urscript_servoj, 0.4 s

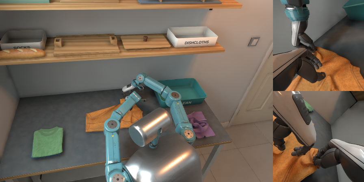R joints 120 33 -87 55 112 -68 -35, 733 -211 864, 1 0 -100, 58 81 0, 0, tips 13 42 124, 22 47 125, 2 50 125. L joints 121 -21 -89 48 66 -75 61, 646 -178 848, 0 0 -100, -98 20 0, 21, tips 15 -29 124, 21 -64 126, 4 -65 126. Torso joints 79. Base. Camera -243 492 1950, 59 -48 -64, -59 -81 7
servoj([2.0934, 0.5793, -1.5247, 0.9621, 1.9491, -1.1888, -0.6051]) # right
rq_move(255) # right
set_thumb([0.013, 0.042, 0.124]) # right
set_index([0.022, 0.047, 0.125]) # right
set_middle([0.002, 0.050, 0.125]) # right
servoj([2.1171, -0.3593, -1.5494, 0.8400, 1.1594, -1.3007, 1.0577]) # left
rq_move(199) # left
set_thumb([0.015, -0.029, 0.124]) # left
set_index([0.021, -0.064, 0.126]) # left
set_middle([0.004, -0.065, 0.126]) # left
set_torso([0.079])
set_base([0.000, 0.000, 0.0000])

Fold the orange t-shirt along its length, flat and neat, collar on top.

servoj([2.0932, 0.5791, -1.5246, 0.9610, 1.9494, -1.1892, -0.6058]) # right
set_thumb([0.019, 0.077, 0.106]) # right
set_index([0.017, 0.024, 0.112]) # right
set_middle([0.005, 0.038, 0.119]) # right
servoj([2.1559, -0.2465, -1.5251, 1.0776, 1.1616, -1.3826, 1.1631]) # left
rq_move(197) # left
set_thumb([0.015, -0.028, 0.125]) # left
set_base([0.000, 0.000, 0.0001])
